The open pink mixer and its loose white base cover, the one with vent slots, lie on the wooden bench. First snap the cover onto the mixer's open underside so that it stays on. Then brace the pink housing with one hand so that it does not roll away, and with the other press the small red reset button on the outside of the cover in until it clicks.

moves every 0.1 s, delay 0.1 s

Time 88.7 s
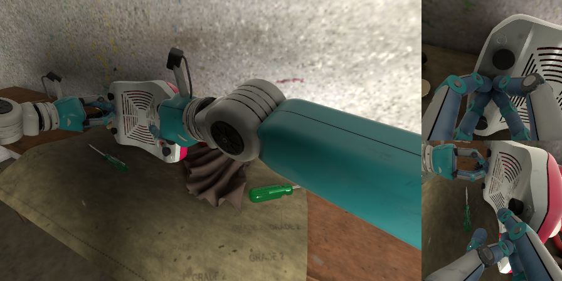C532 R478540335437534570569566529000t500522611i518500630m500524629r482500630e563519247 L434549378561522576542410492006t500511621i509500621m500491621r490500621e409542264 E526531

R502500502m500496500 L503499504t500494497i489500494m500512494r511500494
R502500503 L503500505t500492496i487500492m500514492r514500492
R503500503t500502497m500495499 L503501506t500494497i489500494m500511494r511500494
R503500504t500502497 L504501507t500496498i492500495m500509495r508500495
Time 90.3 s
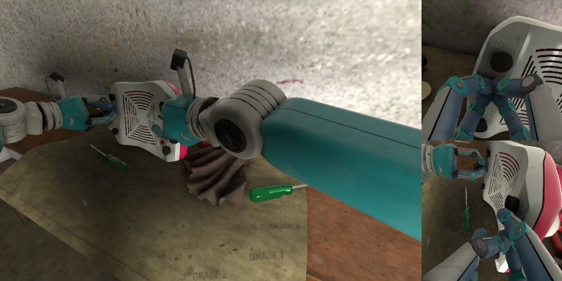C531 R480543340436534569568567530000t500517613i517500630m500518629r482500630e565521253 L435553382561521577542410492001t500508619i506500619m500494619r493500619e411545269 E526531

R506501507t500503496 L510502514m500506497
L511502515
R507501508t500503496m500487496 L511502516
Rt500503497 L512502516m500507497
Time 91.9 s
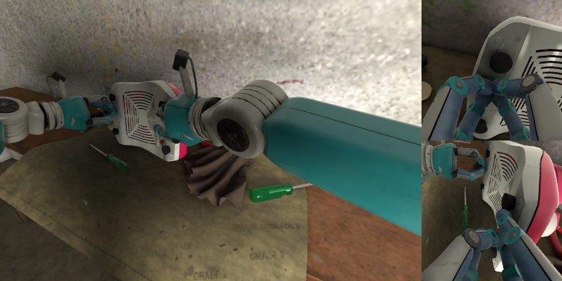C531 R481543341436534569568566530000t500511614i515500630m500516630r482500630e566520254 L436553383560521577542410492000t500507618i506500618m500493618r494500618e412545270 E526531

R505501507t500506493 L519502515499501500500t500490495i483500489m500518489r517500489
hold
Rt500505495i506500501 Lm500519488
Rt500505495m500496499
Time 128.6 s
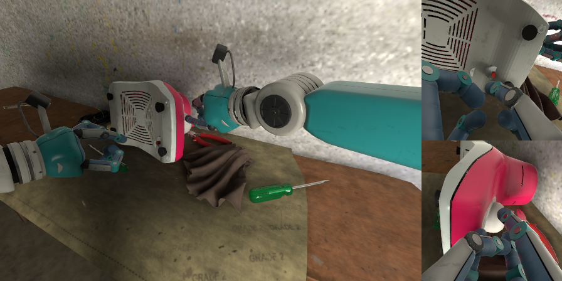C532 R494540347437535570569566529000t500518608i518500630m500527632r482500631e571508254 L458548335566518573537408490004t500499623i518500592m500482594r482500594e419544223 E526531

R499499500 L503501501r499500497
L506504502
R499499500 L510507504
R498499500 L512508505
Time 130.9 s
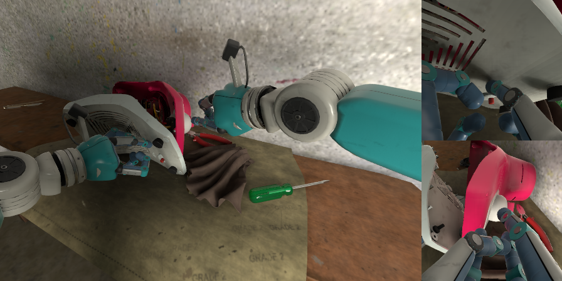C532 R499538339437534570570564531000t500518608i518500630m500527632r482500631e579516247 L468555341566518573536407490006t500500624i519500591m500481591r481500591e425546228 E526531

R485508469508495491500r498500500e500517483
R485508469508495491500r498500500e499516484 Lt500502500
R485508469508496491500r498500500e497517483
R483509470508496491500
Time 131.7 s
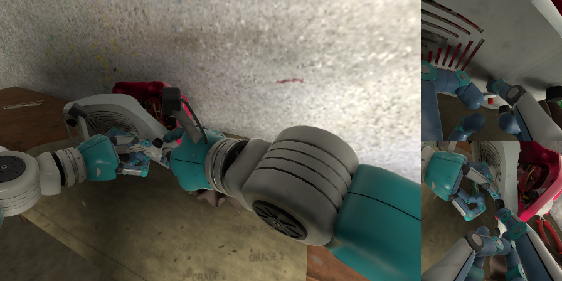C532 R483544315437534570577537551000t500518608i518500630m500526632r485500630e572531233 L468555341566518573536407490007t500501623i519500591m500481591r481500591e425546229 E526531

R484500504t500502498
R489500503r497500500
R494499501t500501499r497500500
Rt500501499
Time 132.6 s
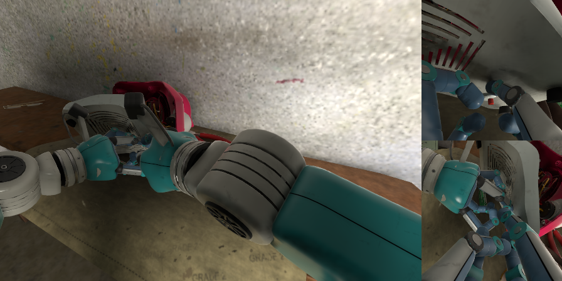C532 R477545316437535570577537552000t500518608i518500630m500527632r486500630e567531234 L468555341566518573536407490006t500500623i519500591m500481591r481500591e426546228 E526531

R501500501
Rr497500500
Rr497500500
hold
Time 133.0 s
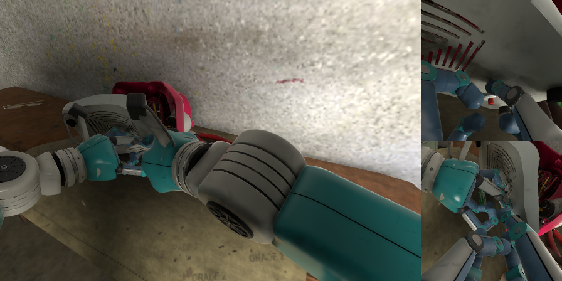C532 R477545317437535570577537552000t500518608i518500630m500527632r484500631e567531234 L468555341566518573536407490006t500500623i519500591m500481591r481500591e425546228 E526531

Rr497500501
R500498502r497500501
R500497505501500499500
R501497508r497500500
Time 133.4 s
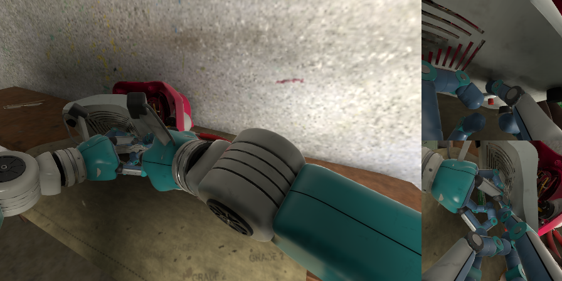C532 R477545318437535570578536552000t500518608i518500630m500527632r482500631e567530235 L468555341566518573536407490006t500500623i519500591m500481591r481500591e426546228 E526531

R501498508
R500498506
R500498504r498500500e501495505
R501498502
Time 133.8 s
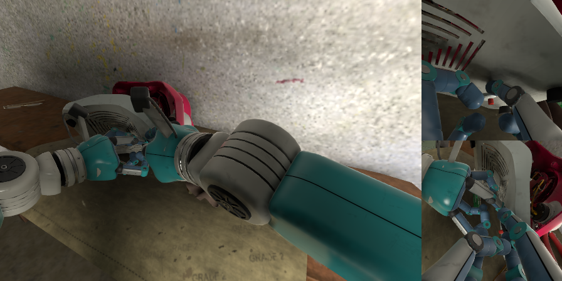C532 R477545320437535570578536552000t500518608i518500630m500527632r485500630e567529237 L468555341566518573536407490006t500500623i519500591m500481591r481500591e425546228 E526531

R501498502m500496499
Rr496500501
Rr496500501
Rm500499500
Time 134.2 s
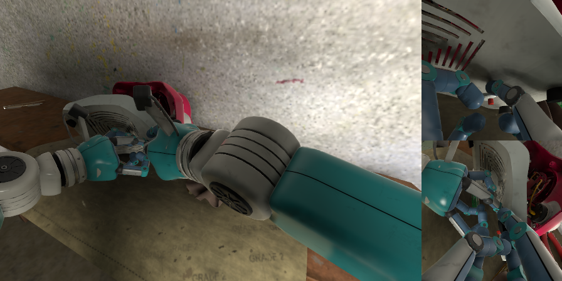C532 R478545321437535570578536552000t500518608i518500630m500525632r484500630e567528238 L468555341566518573536407490006t500500623i519500591m500481591r481500591e425546228 E526531

Rt500501499r497500500
Rm500498500r497500500
Rt500502499m500496500
Rm500492499r497500501 L499499499
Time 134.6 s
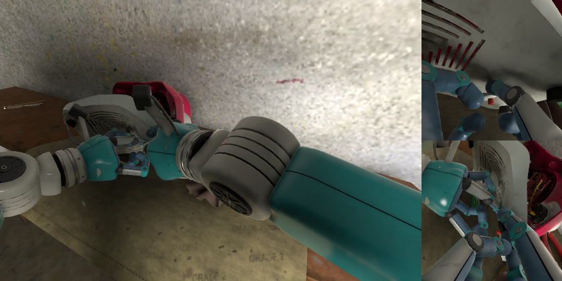C532 R478544321437535570578536552000t500518608i518500630m500526632r485500630e567528238 L468555341566518573536407490006t500500623i519500591m500481591r481500591e425546228 E526531

Rm500490498r497500501 L497498497
Rt500502498m500489498r496500501 L491497494
Rt500501498r497500500 L484496492
Rm500490498r497500500 L476494489e489496488
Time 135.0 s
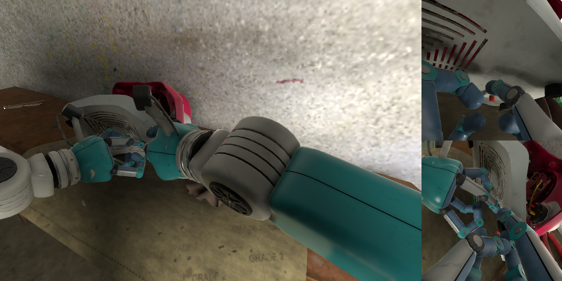C532 R478544321437535570578536552000t500518609i518500630m500524632r482500631e567528238 L464554338566518573536407490006t500500623i519500591m500481591r481500591e423546226 E526531

Rm500490497 L468492486
Rm500490497r498500500 L464491487503497498500
Rm500490497 L464491492507493496500
Rt500501499m500492497 L466491496510491494500
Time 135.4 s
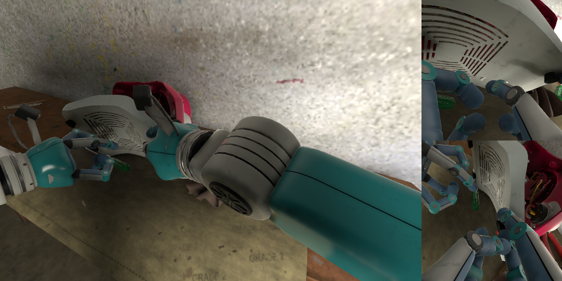C532 R478544321437535570578536552000t500517608i518500630m500520631r485500630e567528238 L449551333563512577534407487006t500500623i519500591m500481591r481500591e418543219 E526531

Rm500499500r497500501 L469492499511490493500
Rt500500499m500504501 L470492500511490492500
Rm500505502r496500501 L471491500512489492500
Rm500505501r496500501 L471491500512489492500
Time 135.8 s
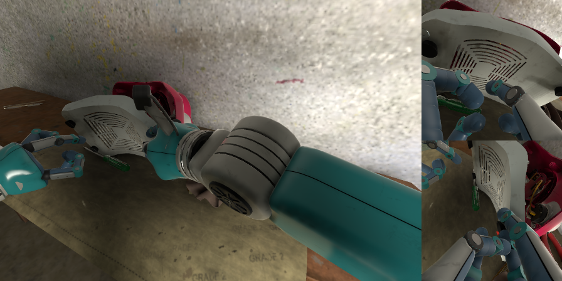C532 R478544321437535570578536552000t500517608i518500630m500523631r483500631e567528238 L435546333551491586526407475006t500500623i519500591m500481591r481500591e426543217 E526531

Rt500501499m500503501r496500501 L471492499512490492500
Rm500499500 L474493500510491494500
L480494500508492495500
Rm500494499r499500500 L488495500505495497500
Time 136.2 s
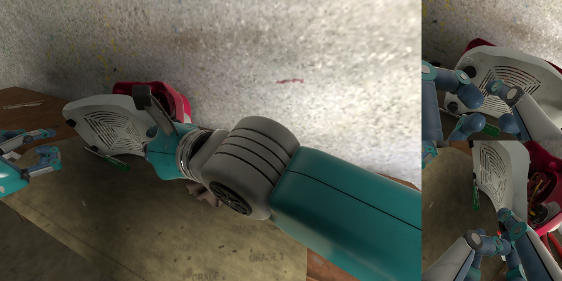C532 R478544321437535570578536552000t500517608i518500630m500526632r480500631e567528238 L423543333537473589521409464006t500500623i519500591m500481591r481500591e433544219 E526531

Rm500493499 L495497500502498498500
Rm500492499
Rm500492498
Rr498500500
Rm500492498r498500500 Lt500503501i501500503m500499503r499500503
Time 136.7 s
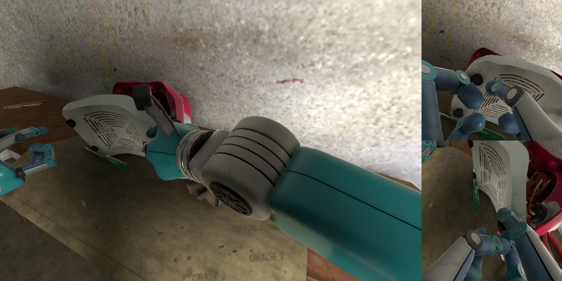C532 R478544321437535570578536552000t500517608i518500630m500523632r483500631e567528238 L422543333535471589520409463006t500500623i519500591m500481591r481500591e434545220 E526531

Rt500501499m500493498r498500500 Lt500519507i508500518m500491518r492500518
Lt500545508i528500532m500471532r472500532
Lt500560501i543500529m500457529r457500529
Rm500494498r496500501 Lt500553494i546500515m500454515r454500515
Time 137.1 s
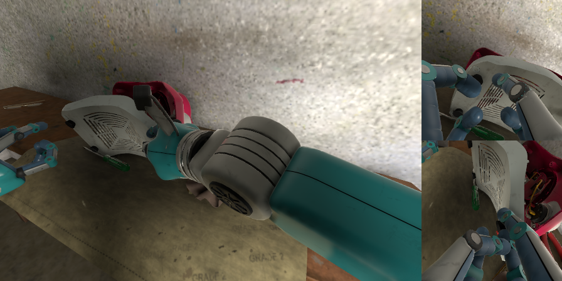C532 R478544321437535570578536552000t500517608i518500630m500520631r486500630e567528238 L422543333535471589520409463031t500518630i527500608m500474608r474500608e434545220 E526531

Lt500532493r469500503
Rm500494498 Lt500516495i515500499
Rm500496499 Li505500499
Rm500497499r497500500
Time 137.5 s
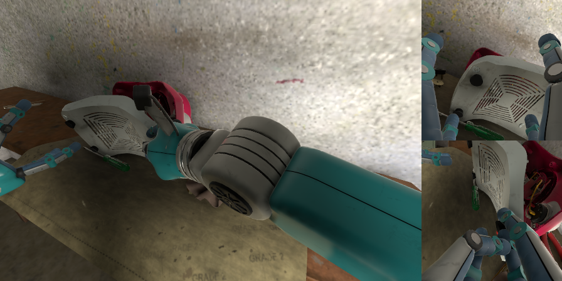C532 R478544321437535570578536552000t500517608i518500630m500520630r483500631e567528238 L422543333535471589520409463126t500570625i571500623m500429624r429500623e434545220 E526531

Rr497500500 Lt500492499i491500500m500508500r509500500
Lt500488500i488500500m500512500r512500500
Rm500497500r498500500 Li489500500m500511500
Lt500491499i490500499m500510499r510500499
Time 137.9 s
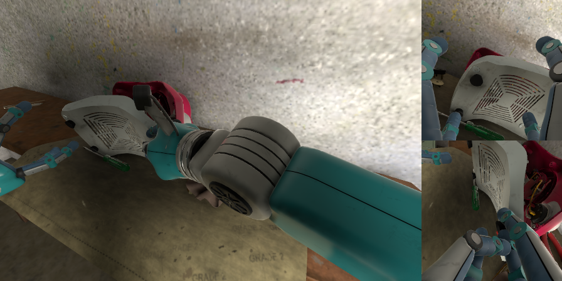C532 R478544321437535570578536552000t500517608i518500630m500520630r484500630e567528238 L422543333535471589520409463110t500562624i561500624m500439624r438500624e434545220 E526531

Rm500496500 Lt500494499i489500499m500510499r510500499
Rm500493498r497500501 Lt500495500i489500500m500511500r511500500
Rm500491498 Lt500495500i488500500m500512500r512500500
Rt500500499m500490497r496500501 Lt500493500i487500500m500512500r512500500
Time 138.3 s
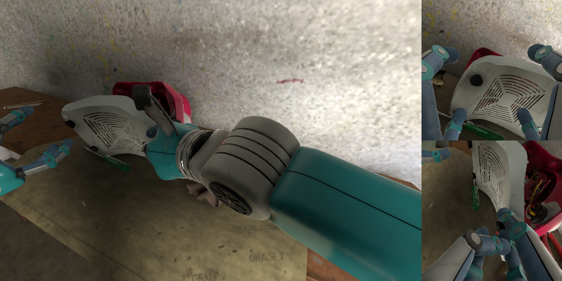C532 R478544321437535570578536552000t500517608i518500630m500520631r485500630e567528238 L422543333535471589520409463094t500556623i551500623m500449623r448500623e434545220 E526531

Rr496500501 Lt500492500i488500500m500512500r512500500
Rr496500501 Lt500492500i488500500m500512500r512500500
Lt500492500i488500500m500512500r512500500
Rm500502500 Lt500492500i488500500m500512500r512500500
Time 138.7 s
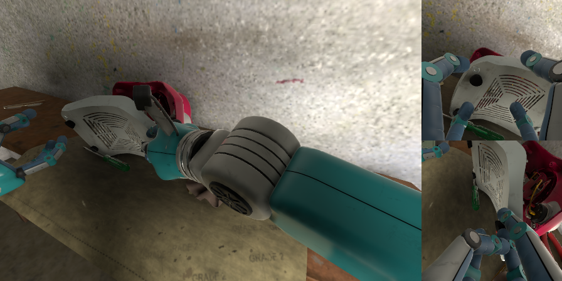C532 R478544321437535570578536552000t500516608i518500630m500518630r481500631e567528238 L422543333535471589520409463071t500547623i537500623m500462623r462500623e434545220 E526531

Rt500501500m500505501r499500500 Lt500489500i488500500m500512500r512500500
Rm500506501 Lt500488500i495500500m500505500r505500500
Rm500506501 Lt500488500i495500500m500505500r505500500
Rm500504501 Lt500487500i497500500m500504500r504500500
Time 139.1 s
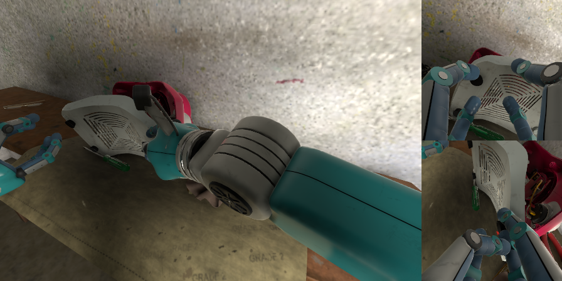C532 R478544321437535570578536552000t500517608i518500630m500523631r482500631e567528238 L422543333535471589520409463046t500532623i526500623m500473623r473500623e434545220 E526531

Rt500502500m500501501r498500500 Lt500492497i486500495m500514495r514500495
Rt500503500m500499500r498500500 Lt500497500i498500500m500502500r503500500
Rt500504501m500497500r498500500 Lt500493497i490500496m500510496r510500496
Rt500503500m500495499 Lt500483493i481500490m500519490r519500490
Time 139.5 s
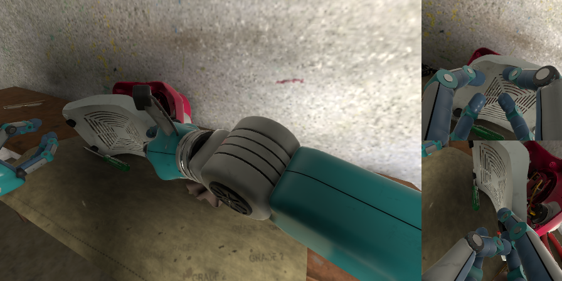C532 R478544321437535570578536552000t500519609i518500630m500525632r485500630e567528238 L422543333535471589520409463030t500524622i519500622m500480622r481500622e434545220 E526531

Rm500495499 L500500500t500499500i499500500m500501500r501500500
Rt500501499m500493499r496500501 L500501502t500504503i509500504m500491504r491500504
Rm500489498 L500503504501501500500t500509505
Rm500494499 L500504505
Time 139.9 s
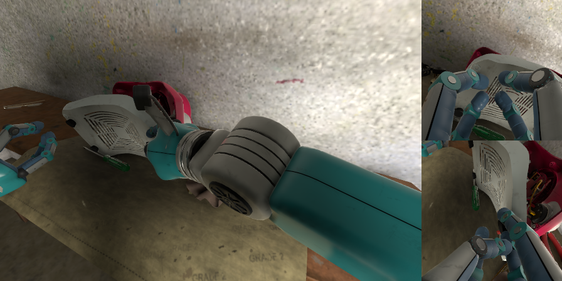C532 R478544321437535570578536552000t500520610i518500630m500525632r485500630e567528238 L422543334535471589520409462024t500521622i517500621m500483621r483500621e434545220 E526531

Rm500499500 L500504505
Rt500501499r497500500 L500505505501500500500
Rm500500499r497500500 L500505506501501500500
Rm500499500 L500505506501501500500
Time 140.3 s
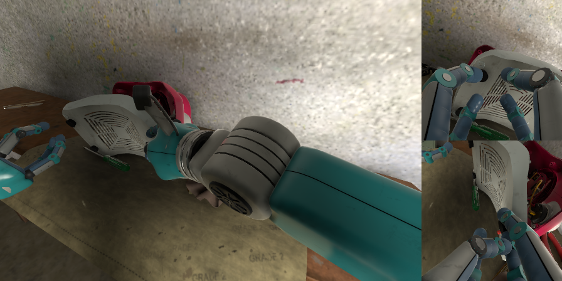C532 R478544321437535570578536552000t500519610i518500630m500526632r482500631e567528238 L422546336536469588519410461032t500523623i523500623m500477623r477500623e433546224 E526531

Rt500500499m500498499r498500500 L500505506
Rm500497499 L500505505501500500500
Rt500500499m500495499 L500505505501501500500
Rr497500501 L500504506501501500500
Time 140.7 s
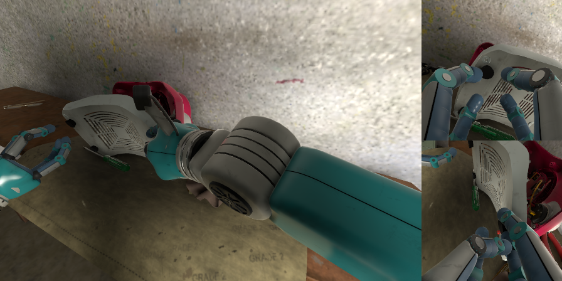C532 R478544321437535570578536552000t500519609i518500630m500524631r486500630e567528238 L422549339537468587519411459032t500523623i523500623m500477623r477500623e433547228 E526531

Rt500501499m500496499 L501502506
Rt500501500m500495499r496500501 L502500507
Rm500494499r496500501 L502498507
Rm500497500r496500501 L503496507
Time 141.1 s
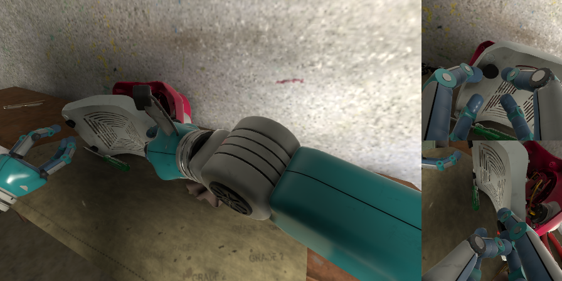C532 R478544321437535570578536552000t500519609i518500630m500523631r483500631e567528238 L423549342537467587519411458032t500523623i523500623m500477623r477500623e432547231 E526531

Rt500501499 L503496506
Rm500496499 L502496504
Rm500495499r499500500 L501498502
Rm500494499
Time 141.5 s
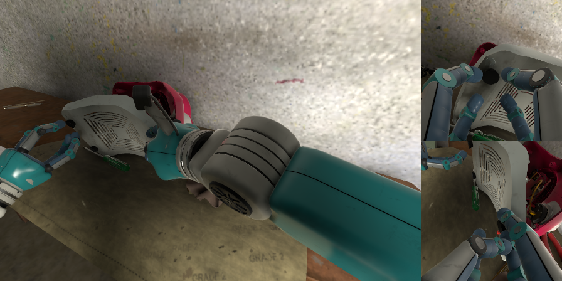C532 R478544321437535570578536552000t500519610i518500630m500523631r480500631e567528238 L424548345537467587519411459032t500523623i523500623m500477623r477500623e432548233 E526531

Rt500500499m500494499 L500499500
Rm500493498
Rm500496499r498500500
Rm500501500r498500500 L500497502
Rm500500499r498500500 L501494505500501499500
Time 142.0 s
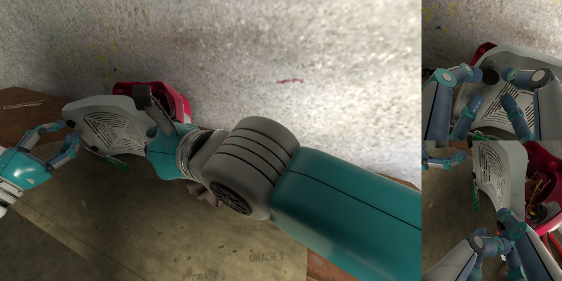C532 R478544321437535570578536552000t500518609i518500630m500522631r484500631e567528238 L424548345537467587519411459032t500523623i523500623m500477623r477500623e432548233 E526531

Rm500499500 L502493507t500499500i499500500m500501500r501500500
Rt500501500 L503495507
Rt500501500m500497500r496500501 L502496506t500497499i497500499m500504499r504500499
Rr496500501 L501497504t500493497i490500496m500511496r511500496
